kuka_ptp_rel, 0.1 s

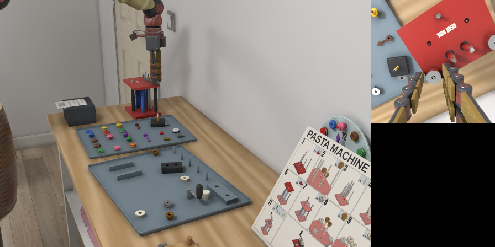R joints -7 53 15 49 0 62 47, 820 101 163, 0 0 -100, 64 77 0, 31. Torso joints 311. Base. Camera -209 -1566 745, 54 76 -37, 81 -58 -1

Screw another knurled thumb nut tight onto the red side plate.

GRIP(17.5)
